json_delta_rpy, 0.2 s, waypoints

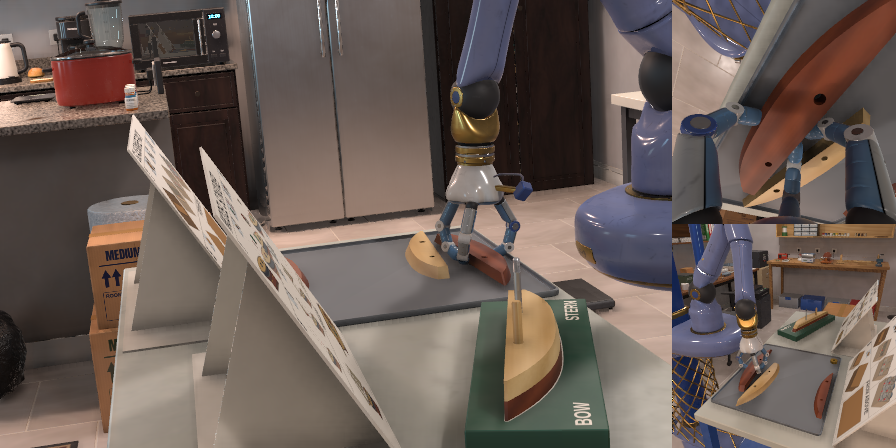R 352 -99 11, 6 1 -100, 99 10 6, 44, tips 0 -35 138, 13 24 137, -14 24 137. Base. Camera 779 1428 441, -14 -97 -22, -98 16 -9

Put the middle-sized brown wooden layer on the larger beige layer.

{"arm": {"position": {"x": 2.2, "y": 1.2, "z": -1.7}, "rotation": {"roll": 0.6, "pitch": -2.0, "yaw": 0.1}, "grip": 0.20, "thumb": {"thumb_x": 0.0, "thumb_y": 17.6, "thumb_z": -3.2}, "index": {"index_x": -7.7, "index_y": -20.7, "index_z": -7.6}, "middle": {"middle_x": 8.1, "middle_y": -20.4, "middle_z": -7.6}}, "base": {"forward": 0.0, "left": -0.1, "turn_left": 0.0}}
